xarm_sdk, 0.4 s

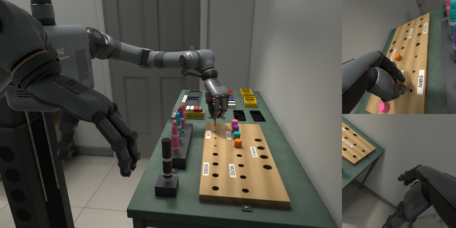R 407 -450 213, 0 0 -100, 100 0 0, 96, tips 17 -13 122, 29 106 123, 6 107 125, -18 107 121. L 588 144 70, 0 -1 -100, -61 79 -1, 3, tips 17 -37 123, 24 -57 124, 6 -55 124, -13 -40 62. Base. Camera 589 -787 412, -17 92 -34, 99 17 -3
right.set_servo_cartesian([406.7, -449.9, 213.2, -180.0, 0.0, 90.0])
right.set_gripper_position(850)
right.move_thumb(16.8, -12.7, 121.9)
right.move_index(29.1, 106.0, 123.5)
right.move_middle(5.6, 107.0, 124.6)
right.move_ring(-18.0, 106.8, 121.1)
left.set_servo_cartesian([588.3, 143.7, 69.8, -179.6, -0.1, -142.3])
left.set_gripper_position(25)
left.move_thumb(17.2, -36.8, 122.7)
left.move_index(24.4, -56.9, 124.3)
left.move_middle(5.6, -55.3, 123.9)
left.move_ring(-13.2, -40.1, 62.0)
base.move(0.0, 0.0, 0.0)

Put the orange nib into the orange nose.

right.set_servo_cartesian([406.6, -449.9, 213.2, -180.0, 0.0, 90.0])
left.set_servo_cartesian([543.8, 141.3, 143.8, -180.0, -0.2, -149.4])
left.set_gripper_position(0)
left.move_thumb(17.8, -44.4, 120.3)
left.move_index(24.4, -52.2, 123.0)
left.move_middle(5.6, -50.8, 122.0)
left.move_ring(-13.2, -41.1, 57.6)
